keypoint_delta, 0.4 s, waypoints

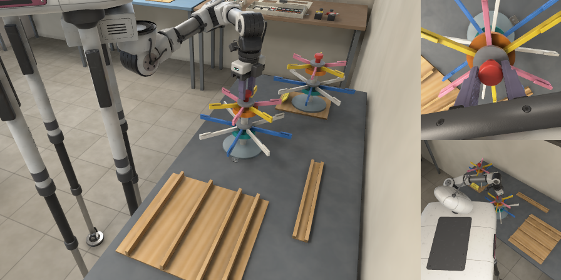R 115 513 917, 0 100 0, 71 0 70, 32. Base. Camera 1538, 0 61 79, 100 1 0

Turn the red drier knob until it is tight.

R500500500492500493508500507 B500500500
